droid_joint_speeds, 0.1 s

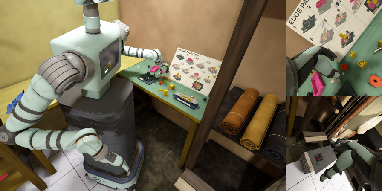R joints -36 31 2 141 39 -69 35, 241 -321 66, 0 0 -100, 100 0 0, 81, tips 13 -10 103, 18 89 104, 3 90 105. L joints -26 41 14 122 38 -86 87, 272 508 61, 0 0 -100, -59 -80 0, 44, tips 13 -11 104, 20 -68 105, 5 -68 105. Torso joints 255. Base. Camera 439 -581 725, -23 73 -64, 95 30 0

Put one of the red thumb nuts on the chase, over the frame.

[0.00, 0.00, 0.00, 0.00, 0.00, 0.00, 0.00, 0.00, 0.000, 0.000, 0.000, 0.000, 0.000, 0.000, 0.000, 0.000, 0.000, 0.05, -0.04, -0.10, -0.15, -0.15, 0.15, -0.04, 0.61, 0.000, -0.050, 0.000, 0.000, 0.050, 0.000, 0.000, 0.050, 0.000, 0.000, 0.000, 0.000, 0.00]
